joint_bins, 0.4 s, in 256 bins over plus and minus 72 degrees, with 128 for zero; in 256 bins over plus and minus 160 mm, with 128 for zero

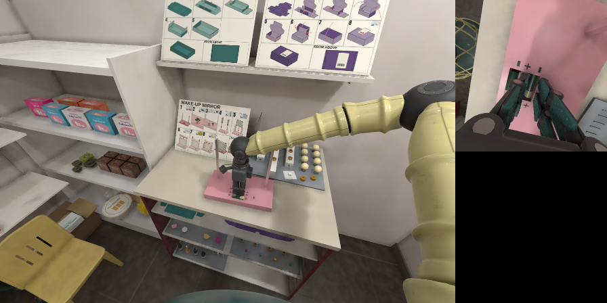R joints 109 27 57 112 98 61 -1, 650 -19 48, 1 0 -100, 98 -19 1, 21. Torso joints 677. Base. Camera 136 4 676, 78 4 -63, 5 -100 0

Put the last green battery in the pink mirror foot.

131 129 129 130 130 129 128 47 128 128 128 128
